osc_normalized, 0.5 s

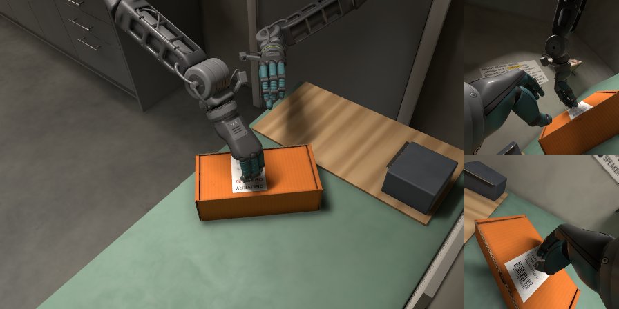R 594 96 922, -1 2 -100, 76 65 1, 13, tips 15 33 124, 21 61 125, 4 61 126, -13 61 122. L 429 131 982, 84 9 -54, -54 -4 -84, 46, tips 15 -16 125, 21 -78 125, 4 -77 125, -12 -78 122. Base. Camera 1167 186 1608, -66 -15 -74, -13 99 -8

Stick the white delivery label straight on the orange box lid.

[0.081, 0.015, -0.108, 0.000, 0.000, 0.000, 0.74, 0.000, 0.000, 0.000, 0.000, 0.000, 0.000, 0.000, 0.000, 0.000, 0.000, 0.000, 0.000, 0.000, 0.000, 0.000, 0.000, 0.000, 0.000, 0.03, 0.000, 0.000, 0.000, 0.000, 0.000, 0.000, 0.000, 0.000, 0.000, 0.000, 0.000, 0.000, 0.000, 0.000, 0.000]
